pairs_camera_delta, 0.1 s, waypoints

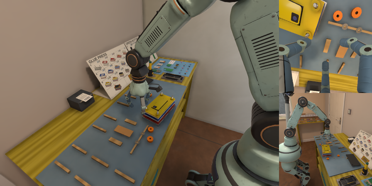R 4 66 670, 4 81 58, -71 43 -56, 69, tips 0 -43 146, 36 21 146, -36 21 146. Base. Camera 575, -5 -82 -58

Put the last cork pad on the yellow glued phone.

position x=-40 y=+19 z=-23 rotation rx=-0.5 ry=-7.8 rz=-5.5 grip=+1 thumb thumb_x=+0 thumb_y=+0 thumb_z=+0 index index_x=+0 index_y=+0 index_z=+0 middle middle_x=+0 middle_y=+0 middle_z=+0 | base forward=-1 left=+0 turn_left=+0.0
